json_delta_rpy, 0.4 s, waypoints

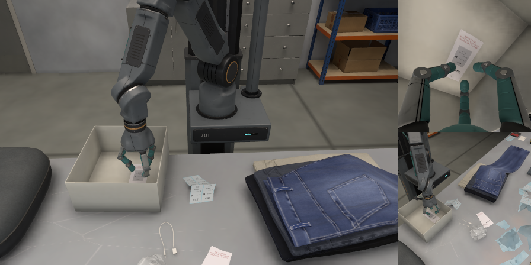R 393 -260 49, 1 -1 -100, 8 100 0, 39, tips 0 -28 146, 24 13 146, -23 13 146. Camera 1075 -115 664, -81 4 -58, 4 100 0

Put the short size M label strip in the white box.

{"arm": {"position": {"x": 4.7, "y": 15.7, "z": 88.7}, "rotation": {"roll": 0.2, "pitch": 0.0, "yaw": -19.0}, "grip": 0.31, "thumb": {"thumb_x": 0.0, "thumb_y": -1.3, "thumb_z": 0.6}, "index": {"index_x": 2.5, "index_y": 1.2, "index_z": 0.7}, "middle": {"middle_x": -2.9, "middle_y": 1.9, "middle_z": 0.6}}}
